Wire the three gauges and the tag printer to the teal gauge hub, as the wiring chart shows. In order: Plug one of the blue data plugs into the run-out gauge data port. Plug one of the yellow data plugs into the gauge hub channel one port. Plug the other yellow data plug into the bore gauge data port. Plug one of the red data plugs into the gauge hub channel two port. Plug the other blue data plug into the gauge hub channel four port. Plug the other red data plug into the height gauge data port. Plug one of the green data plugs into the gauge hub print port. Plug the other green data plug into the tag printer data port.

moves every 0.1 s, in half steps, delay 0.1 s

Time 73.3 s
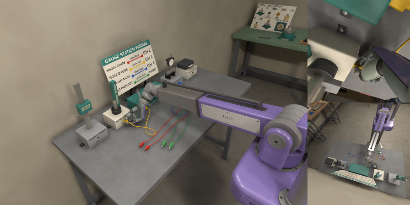C536 R447708490417512446517599497004t520550618i522571623m504568624r492525574l481528573e502668497

R508500495
Rt502519488m500487495
Rt499519488m500486495
Rt496520487m500485494
Rt486497501i500508500m500504500
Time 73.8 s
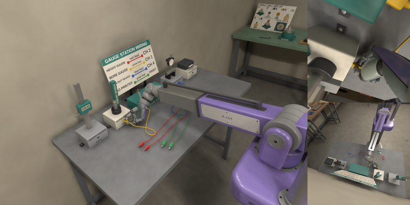C536 R448708490417512446516599497004t521550618i522570623m505567624r492525574l481528573e504668496

R505500498t483491503i500515500m501513500
Rt483487503i500515499m501512499
Rt497489503i500508499m501513499
Rt508498501i500498500m499509499
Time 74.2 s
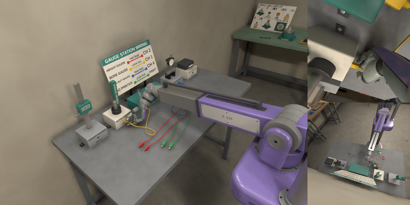C536 R448708489417512446517599497025t503540621i521584623m506576624r492525574l481528573e504668496

Rt512504500i500495501m498510500
Rt509506499m497511500
Rt505504499m496510500
Rm497509500
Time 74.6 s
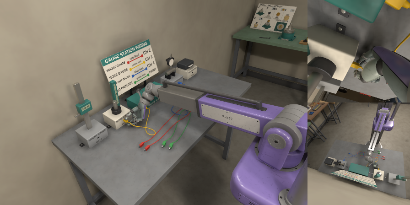C536 R448707489417513446517598497023t515542622i521580624m504581624r492525574l481528573e503668496

Rm499507501
Rm502504501
Rm504500500
Rm505496499
R504502501m504494498
